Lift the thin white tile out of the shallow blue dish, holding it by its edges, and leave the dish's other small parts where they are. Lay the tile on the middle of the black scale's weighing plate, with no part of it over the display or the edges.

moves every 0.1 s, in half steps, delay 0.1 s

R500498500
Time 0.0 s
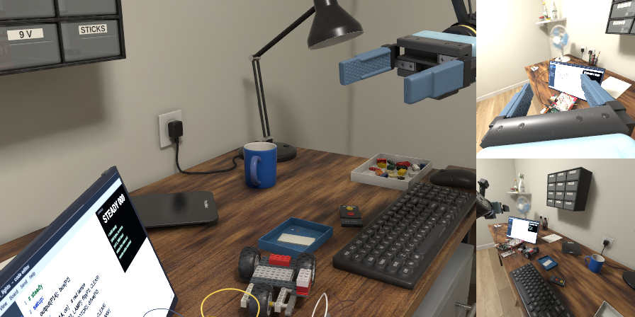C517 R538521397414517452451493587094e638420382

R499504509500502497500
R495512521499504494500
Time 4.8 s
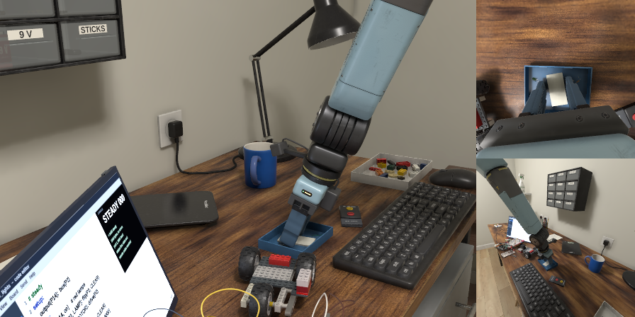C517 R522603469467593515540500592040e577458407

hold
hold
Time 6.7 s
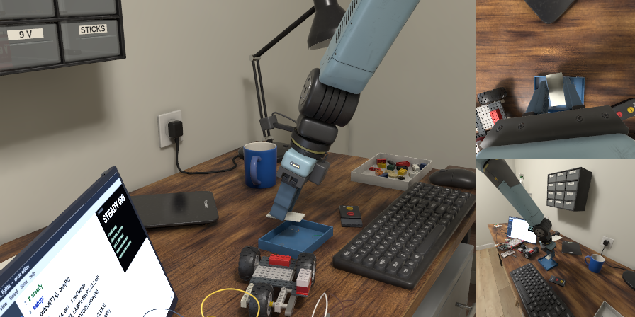C517 R513590474467593515542500591031e572458397

R402486555502510501500
R401494557502510501500
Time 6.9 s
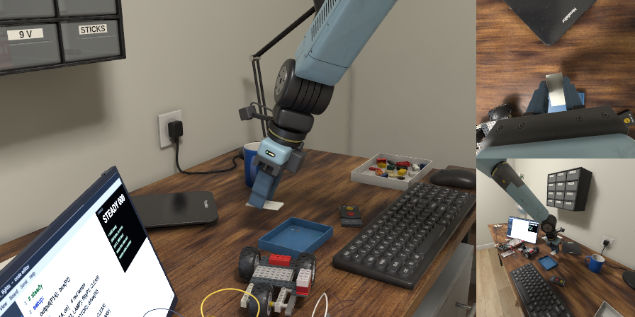C517 R503588480468593516545500589031e566465397

R401496557502510501500
R401502557502510501500
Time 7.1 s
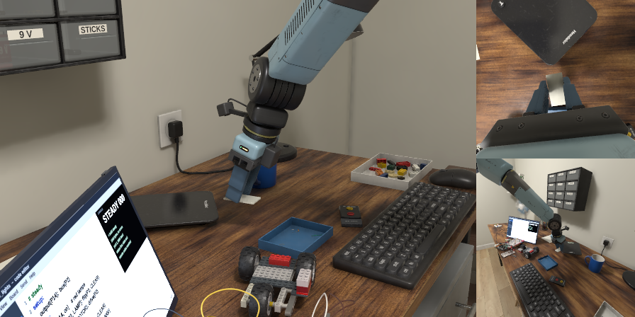C517 R495587485469593517548500588031e563470397

R402504555502510501500
R407512554502510501500
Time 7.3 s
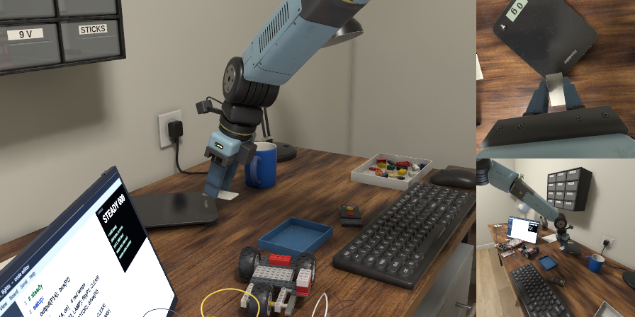C517 R484588491470593518551500586031e557479399

R414518549500510503500
R429522541
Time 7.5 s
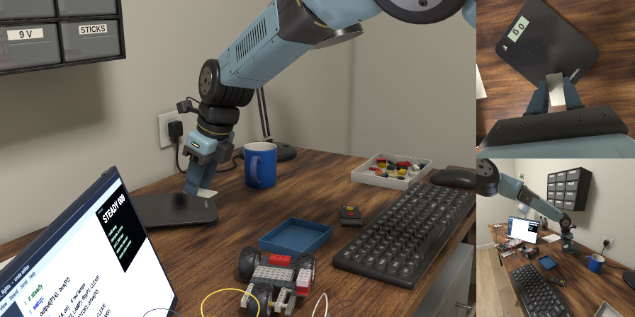C517 R472589498471594520555499584031e550495405

R445520532500504503500
R462516522
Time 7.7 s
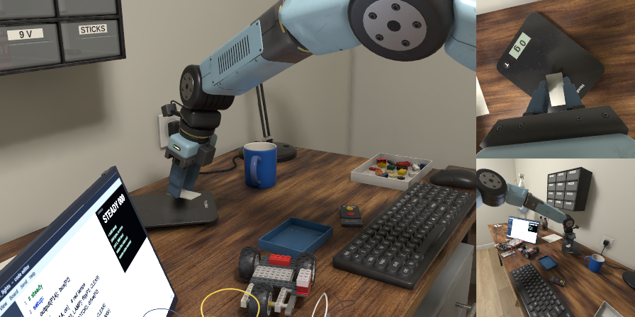C517 R465592502471593520556500583031e549503409

R478510514500502500500
R491504506
